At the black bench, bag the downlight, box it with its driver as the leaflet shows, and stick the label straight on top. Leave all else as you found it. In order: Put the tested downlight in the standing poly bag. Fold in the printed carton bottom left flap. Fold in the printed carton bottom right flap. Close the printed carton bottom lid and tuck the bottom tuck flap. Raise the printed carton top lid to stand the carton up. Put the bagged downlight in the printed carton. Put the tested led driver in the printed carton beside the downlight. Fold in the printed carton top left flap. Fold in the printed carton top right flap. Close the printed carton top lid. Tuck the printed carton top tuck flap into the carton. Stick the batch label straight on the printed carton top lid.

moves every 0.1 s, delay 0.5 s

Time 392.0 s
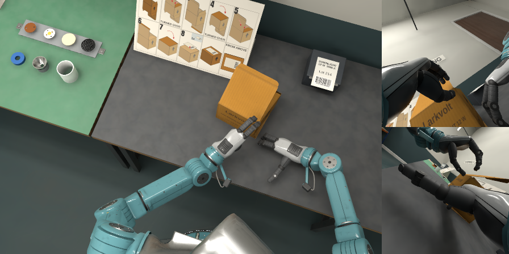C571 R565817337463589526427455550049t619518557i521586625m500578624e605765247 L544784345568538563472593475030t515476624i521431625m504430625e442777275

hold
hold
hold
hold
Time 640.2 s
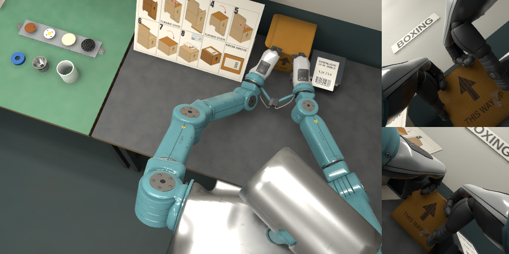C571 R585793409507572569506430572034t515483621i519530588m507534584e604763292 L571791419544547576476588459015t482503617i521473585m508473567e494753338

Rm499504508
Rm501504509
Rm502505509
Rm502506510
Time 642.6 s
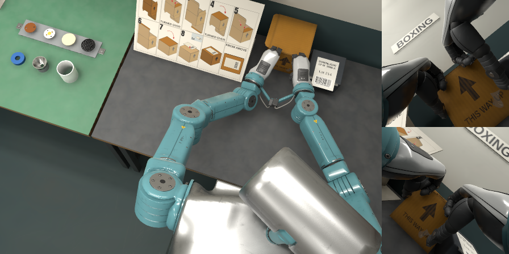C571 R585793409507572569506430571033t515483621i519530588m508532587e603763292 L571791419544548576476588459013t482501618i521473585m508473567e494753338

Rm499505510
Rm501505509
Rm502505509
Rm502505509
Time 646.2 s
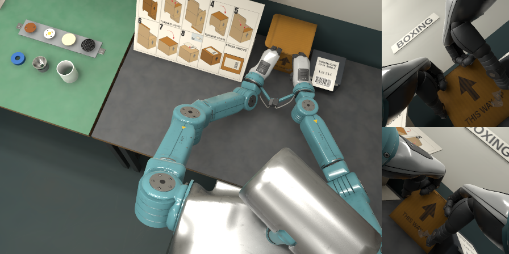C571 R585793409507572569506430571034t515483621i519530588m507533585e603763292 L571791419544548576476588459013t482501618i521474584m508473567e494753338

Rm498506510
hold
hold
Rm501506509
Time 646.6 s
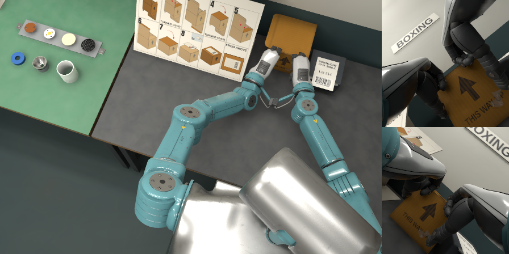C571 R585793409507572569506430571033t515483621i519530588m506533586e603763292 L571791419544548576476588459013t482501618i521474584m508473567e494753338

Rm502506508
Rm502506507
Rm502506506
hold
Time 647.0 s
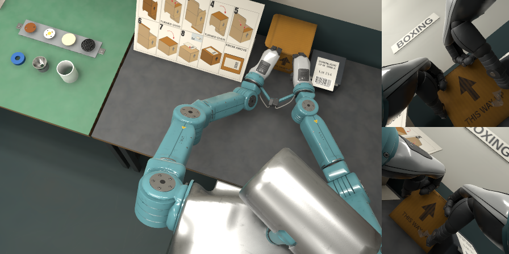C571 R585793409507572569507430571033t515483621i519530588m504532587e604763292 L571791419544548576476588459013t482501618i521474584m508473567e494753338

Rm500506506
Rm498506507
Rm497505508
Rm497505510
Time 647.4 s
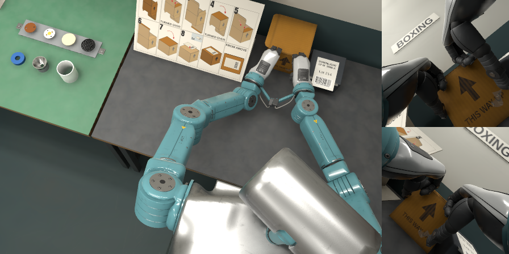C571 R585793409507572569506430571033t515483621i519530588m507533586e603763292 L571791419544548576476588459013t482501618i521474584m508473567e494753338

hold
hold
Rm500505509
hold
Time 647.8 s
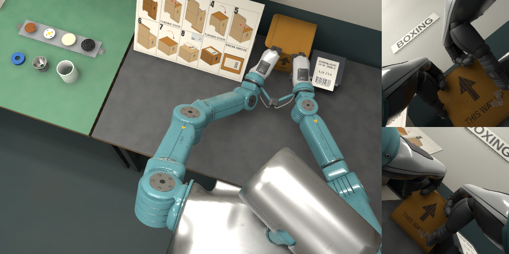C571 R585793409507572569506430571034t515483621i519530588m506533585e603763292 L571791419544548576476588459013t482502618i521474584m508473567e494753338

Rm501505508
Rm502505508
Rm502505507
Rm502505506
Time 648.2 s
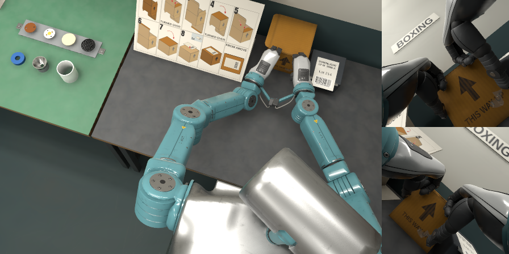C571 R585793409507572569507430571033t515483621i519530588m504533587e603763292 L571791419544548576476588459013t482502618i521474584m508473567e494753338

Rm500505506
Rm499505505
Rm497505506
hold
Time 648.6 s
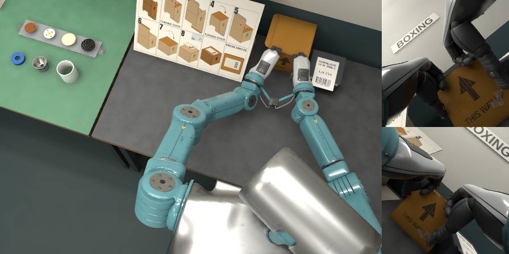C571 R585793409507572569506430571033t515483621i519530588m507533587e603763292 L571791419544548576476588459013t482502618i521474584m508473567e494753338

Rm498505508
Rm499505509
Rm499505510
Rm500505510
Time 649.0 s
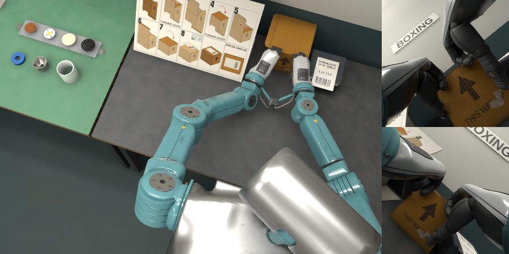C571 R585793409507572569506430571033t515483621i519530588m507533585e603763292 L571791419544548576476588459013t482502618i521474584m508473567e494753338

Rm501506510
Rm502506509
Rm502506508
Rm502506507
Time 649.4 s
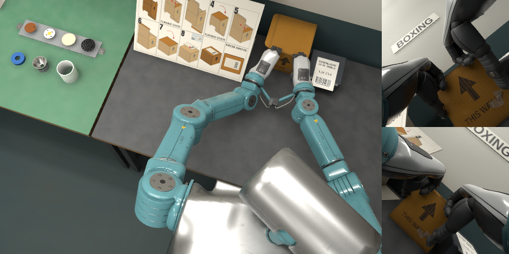C571 R585793409507572569507430571033t515483621i519530588m504533586e604763292 L571791419544548576476588459013t482502618i521474584m508473567e494753338

Rm501506506
hold
Rm498506506
Rm497505506
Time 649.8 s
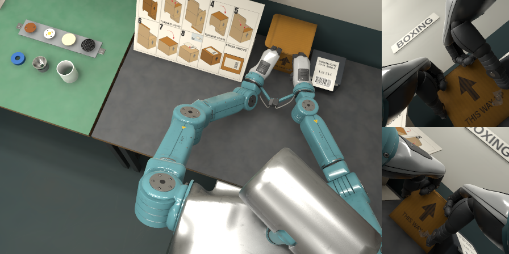C571 R585793409507572569506430571033t515483621i519530588m506532587e603763292 L571791419544548576476588459013t482502618i521474584m508473567e494753338

Rm497505507
Rm498504509
hold
Rm501504508
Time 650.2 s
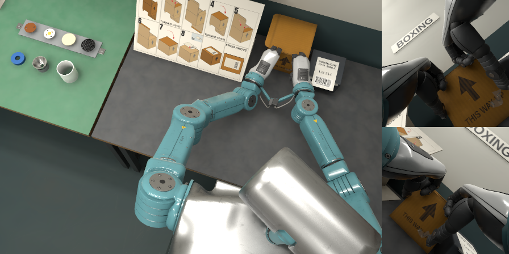C571 R585793409507572569506430571034t515483621i519530588m507533586e603763292 L571791419544548576476588459013t482502618i521474584m508473567e494753338

Rm502504508
hold
Rm502504508
Rm502504507
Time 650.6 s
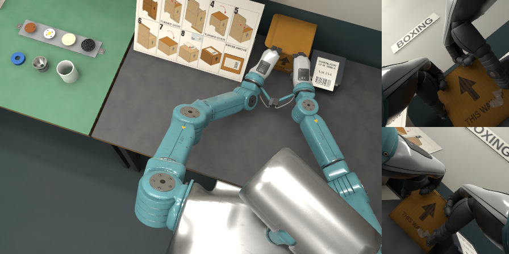C571 R586793409507572569507430571033t515483621i519530588m504533586e604763292 L571791419544548576476588459013t482502618i521474584m508473567e494753338

Rm501504506
Rm499505505
Rm497505505
Rm497505505
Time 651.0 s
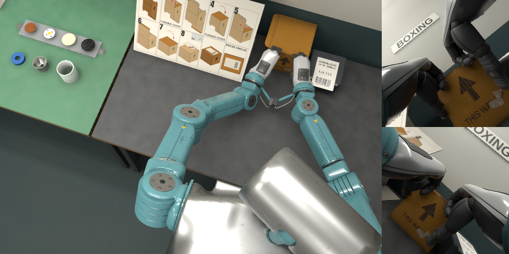C571 R585793409507572569506430571033t515483621i519530588m506532587e603763292 L571791419544548576476588459013t482502618i521474584m508473567e494753338

Rm498506506
Rm498506507
Rm499505508
Rm500505509
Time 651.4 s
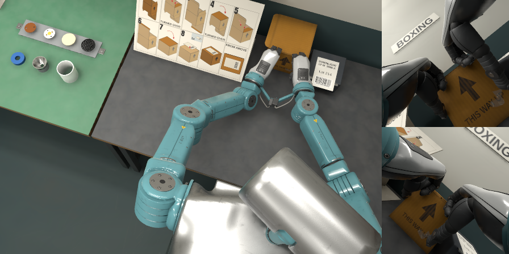C571 R585793409507572569506430571033t515483621i519530588m507533586e603763292 L571791419544548576476588459013t482502618i521474584m508473567e494753338

Rm502504509
hold
Rm502504508
Rm502503508
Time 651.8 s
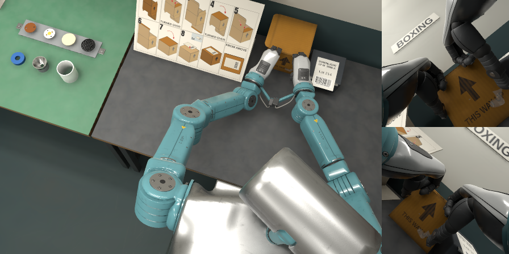C571 R586793409507572569507430571034t515483621i519530588m503534585e604763292 L571791419544548576476588459013t482502618i521474584m508473567e494753338

hold
Rm501503507
Rm499504505
Rm497505504
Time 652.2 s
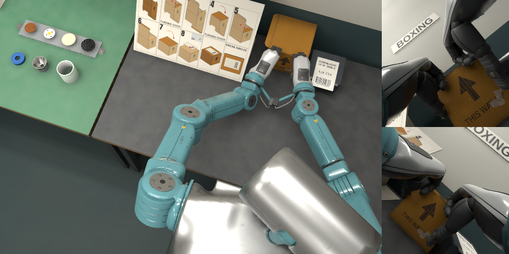C571 R585793409507572569506430571034t515483621i519530588m505533587e603763292 L571791419544548576476588459013t482502618i521474584m508473567e494753338

Rm497505504
Rm498506504
Rm499506506
Rm500505507
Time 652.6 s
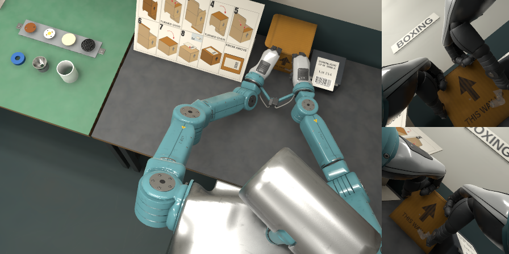C571 R585793409507572569506430571033t515483621i519530588m508532587e603762292 L571791419544548576476588459013t482502618i521474584m508473567e494753338

Rm501504509
hold
Rm502504508
Rm502504508
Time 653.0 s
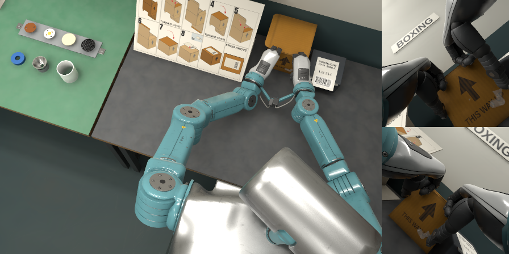C571 R585793409507572569507430572034t515483621i519530588m504534584e603762292 L571791419544548576476588459013t481502618i521474584m508473567e494753338

Rm501503508
hold
Rm498503507
Rm497503507
